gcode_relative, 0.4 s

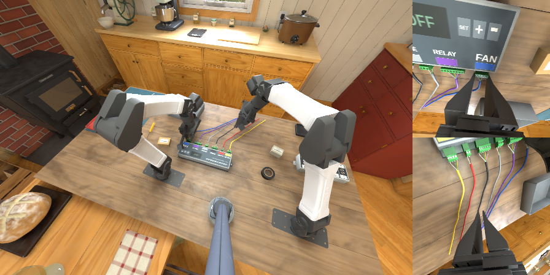R 377 43 110, 8 39 -92, 2 92 39, 7. L 269 260 32, 21 2 -98, 1 100 2, 24. Camera -92 26 635, 54 21 -81, 35 -93 0

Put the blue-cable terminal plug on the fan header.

T1 G91 G1 X0.0 Y0.0 Z0.0 A0.0 B0.0 C0.0 S7.3
T2 G91 G1 X-0.4 Y0.0 Z0.1 A-0.1 B-0.3 C0.0 S39.4
